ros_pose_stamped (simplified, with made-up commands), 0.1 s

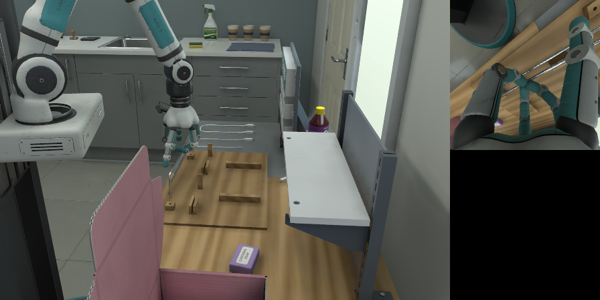R 401 132 113, 0 0 -100, 98 -20 0, 2, tips 0 -8 132, 99 -32 140, 6 7 133, -6 7 133, -95 -31 142. Base. Camera 406 -1040 628, 10 91 -40, 99 -11 0
pose: {position: {x: 0.4008, y: 0.1317, z: 0.1130}, orientation: {x: 0.776, y: 0.631, z: 0.001, w: 0.002}}
gripper: {position: 0.0021}
thumb: {thumb_x: 0.0000, thumb_y: -0.0081, thumb_z: 0.1325}
index: {index_x: 0.0989, index_y: -0.0320, index_z: 0.1403}
middle: {middle_x: 0.0063, middle_y: 0.0072, middle_z: 0.1334}
ring: {ring_x: -0.0063, ring_y: 0.0071, ring_z: 0.1331}
little: {little_x: -0.0949, little_y: -0.0309, little_z: 0.1424}
base: {forward: 0.0000, left: 0.0000, turn_left: 0.000}

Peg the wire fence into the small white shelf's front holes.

pose: {position: {x: 0.4228, y: 0.1043, z: 0.1438}, orientation: {x: 0.776, y: 0.630, z: 0.000, w: 0.002}}
gripper: {position: 0.0000}
thumb: {thumb_x: 0.0000, thumb_y: -0.0053, thumb_z: 0.1305}
index: {index_x: 0.0958, index_y: -0.0310, index_z: 0.1423}
middle: {middle_x: 0.0033, middle_y: 0.0044, middle_z: 0.1304}
ring: {ring_x: -0.0034, ring_y: 0.0050, ring_z: 0.1299}
little: {little_x: -0.0936, little_y: -0.0304, little_z: 0.1429}
